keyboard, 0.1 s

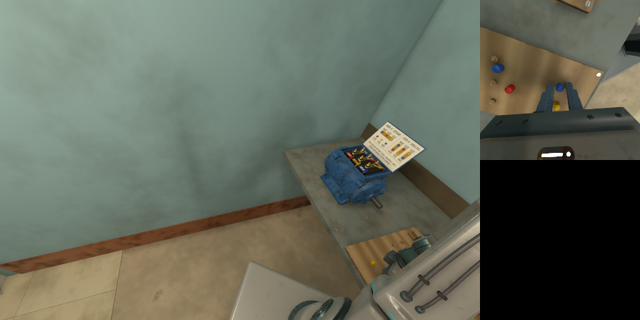R 496 730 155, 0 100 -1, -78 0 -62, 22. Base. Camera 750, 0 73 69, 100 0 0

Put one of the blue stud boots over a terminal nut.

-
